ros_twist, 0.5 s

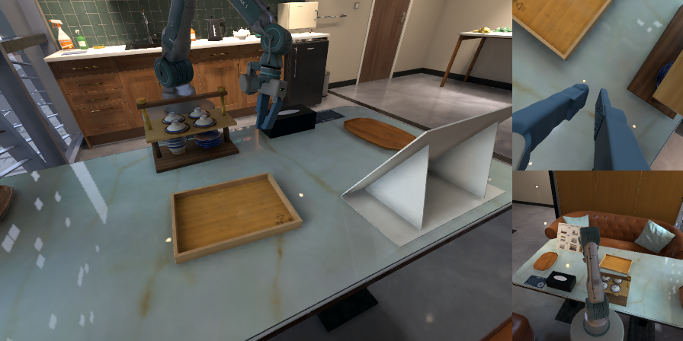R 554 1 874, -3 -26 -97, -100 7 1, 16. Base. Camera 1059 -513 1187, -60 57 -56, 71 71 -3

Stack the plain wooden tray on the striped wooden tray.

twist: {linear: {x: 0.117, y: 0.242, z: -0.005}, angular: {x: -0.01, y: 0.00, z: 0.74}}
gripper: {position: 0.016}
cmd_vel: {linear: {x: 0.000, y: 0.000}, angular: {z: 0.000}}
